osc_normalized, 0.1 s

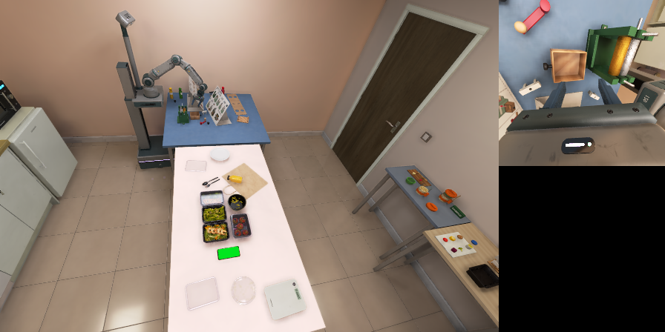R 513 -199 166, -41 1 -91, -90 -17 40, 63. Base. Camera 398 -2323 1430, 27 64 -72, 96 -26 13

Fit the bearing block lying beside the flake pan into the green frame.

[0.096, 0.056, -0.049, 0.008, -0.097, 0.053, -0.26, 0.000, 0.000, 0.000]
